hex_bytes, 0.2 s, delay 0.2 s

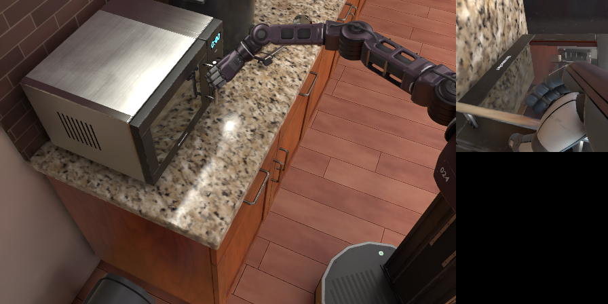R -39 907 969, -61 74 28, -42 0 -91, 34, tips 13 16 104, 18 63 105, 4 62 106, -10 63 102, -23 65 92. Camera 1976, 0 80 60, 100 0 0

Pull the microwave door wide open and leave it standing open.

800800800800800800934800800800800800800800800800800800800800800800
